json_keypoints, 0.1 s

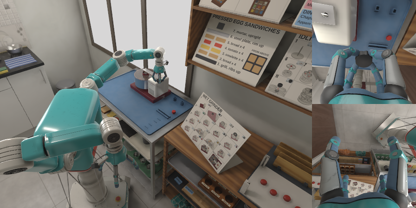R 315 -366 336, 0 0 -100, 0 100 0, 126, tips 0 -73 123, 72 0 123, 0 72 123, -72 0 123. L 527 434 241, 1 -1 -100, 100 3 1, 35, tips 0 23 123, 23 0 122, 0 -25 123, -25 0 123. Base. Camera 443 -835 1035, 4 78 -63, 100 -5 0
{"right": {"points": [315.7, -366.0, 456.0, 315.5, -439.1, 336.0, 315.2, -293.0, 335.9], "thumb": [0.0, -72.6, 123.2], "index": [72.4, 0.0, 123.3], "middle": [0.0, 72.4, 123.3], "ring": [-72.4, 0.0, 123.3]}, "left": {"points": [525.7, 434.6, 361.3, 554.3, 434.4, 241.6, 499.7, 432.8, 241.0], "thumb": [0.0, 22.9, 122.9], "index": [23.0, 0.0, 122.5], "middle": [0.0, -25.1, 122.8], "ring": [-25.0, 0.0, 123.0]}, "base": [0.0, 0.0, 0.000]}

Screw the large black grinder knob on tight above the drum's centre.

{"right": {"points": [315.7, -366.1, 456.0, 315.6, -439.2, 336.0, 315.3, -293.1, 336.0], "index": [72.3, 0.0, 123.3], "ring": [-72.3, 0.0, 123.3]}, "left": {"points": [501.4, 436.5, 394.9, 520.9, 441.5, 274.9, 482.7, 430.1, 274.8], "thumb": [0.0, 11.8, 118.1], "index": [7.9, 0.0, 115.9], "middle": [0.0, -6.6, 115.1], "ring": [-6.4, 0.0, 115.3]}}
